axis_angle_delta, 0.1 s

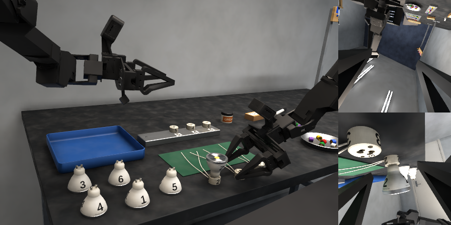R 311 -133 40, 31 76 -57, -94 34 -5, 66. L 422 -3 237, -32 -95 -6, 95 -32 1, 66. Camera -93 355 347, 77 -56 -29, -57 -82 6

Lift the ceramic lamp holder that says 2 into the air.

right position: 0.2 0.3 -0.2; rotation: 0.95 0.28 0.13 0.2
left position: 0.0 0.0 0.0; rotation: 0.01 0.60 0.80 0.1
